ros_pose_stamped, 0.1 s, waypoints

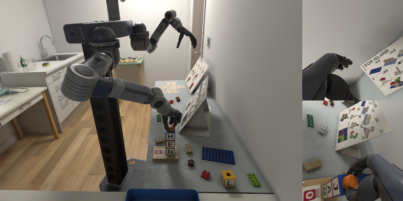R 362 -184 182, 0 0 -100, 39 92 0, 30, tips 11 24 124, 26 68 125, 7 70 125, -11 43 56, -22 42 51. L 354 401 481, 0 0 -100, -100 0 0, 96, tips 15 12 123, 21 -106 124, 4 -106 125, -13 -107 122, -28 -104 102. Base. Camera 528 -925 688, -30 86 -42, 95 30 -6
right_pose: {position: {x: 0.3620, y: -0.1839, z: 0.1817}, orientation: {x: -0.200, y: -0.980, z: -0.001, w: 0.001}}
right_gripper: {position: 0.0296}
right_thumb: {thumb_x: 0.0108, thumb_y: 0.0244, thumb_z: 0.1241}
right_index: {index_x: 0.0264, index_y: 0.0679, index_z: 0.1253}
right_middle: {middle_x: 0.0066, middle_y: 0.0700, middle_z: 0.1252}
right_ring: {ring_x: -0.0106, ring_y: 0.0427, ring_z: 0.0560}
right_little: {little_x: -0.0221, little_y: 0.0418, little_z: 0.0511}
left_pose: {position: {x: 0.3543, y: 0.4013, z: 0.4814}, orientation: {x: 0.707, y: -0.707, z: 0.000, w: 0.001}}
left_gripper: {position: 0.0960}
left_thumb: {thumb_x: 0.0151, thumb_y: 0.0121, thumb_z: 0.1231}
left_index: {index_x: 0.0211, index_y: -0.1057, index_z: 0.1242}
left_middle: {middle_x: 0.0040, middle_y: -0.1062, middle_z: 0.1253}
left_ring: {ring_x: -0.0125, ring_y: -0.1069, ring_z: 0.1216}
left_little: {little_x: -0.0281, little_y: -0.1044, little_z: 0.1022}
base: {forward: 0.0000, left: 0.0000, turn_left: 0.000}

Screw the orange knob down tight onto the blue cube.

right_pose: {position: {x: 0.3577, y: -0.1863, z: 0.2085}, orientation: {x: -0.201, y: -0.980, z: 0.002, w: 0.000}}
right_gripper: {position: 0.0462}
right_thumb: {thumb_x: 0.0114, thumb_y: 0.0133, thumb_z: 0.1240}
right_index: {index_x: 0.0260, index_y: 0.0797, index_z: 0.1250}
right_middle: {middle_x: 0.0069, middle_y: 0.0818, middle_z: 0.1252}
right_ring: {ring_x: -0.0101, ring_y: 0.0407, ring_z: 0.0580}
right_little: {little_x: -0.0211, little_y: 0.0404, little_z: 0.0525}
left_pose: {position: {x: 0.3543, y: 0.4010, z: 0.4815}, orientation: {x: 0.707, y: -0.707, z: 0.000, w: 0.001}}
base: {forward: 0.0004, left: 0.0006, turn_left: 0.000}
